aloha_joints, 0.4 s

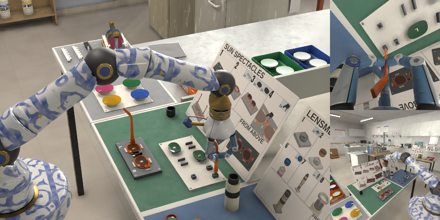R joints -1 53 -14 60 12 69 -43, 658 -55 81, 0 0 -100, 85 53 0, 2, tips 0 -9 132, 9 5 132, -7 4 132. Torso joints 542. Base. Camera 96 -1145 1033, 29 79 -54, 94 -35 -1
[-0.026, 0.916, -0.239, 1.052, 0.205, 1.196, -0.754, 0.02, 0.000, -0.009, 0.132, 0.009, 0.005, 0.132, -0.007, 0.004, 0.132, 0.542, 0.000, 0.000, 0.000]

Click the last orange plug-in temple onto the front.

[-0.042, 0.901, -0.279, 1.028, 0.232, 1.243, -0.767, 0.12, 0.000, 0.011, 0.115, -0.017, -0.010, 0.104, 0.017, -0.010, 0.104, 0.542, 0.000, 0.000, 0.000]
